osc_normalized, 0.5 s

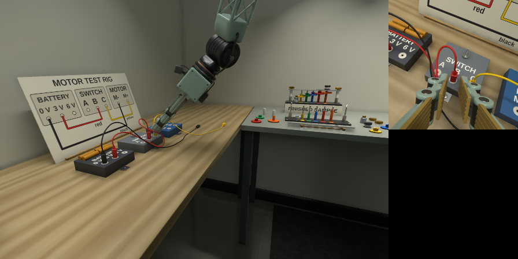R 925 -444 84, 64 20 -74, 32 -95 2, 22. Camera 534 167 283, 36 -89 -29, -93 -37 -2

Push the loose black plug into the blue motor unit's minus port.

[-0.072, -0.160, 0.261, -0.337, 0.246, 0.258, 0.75]
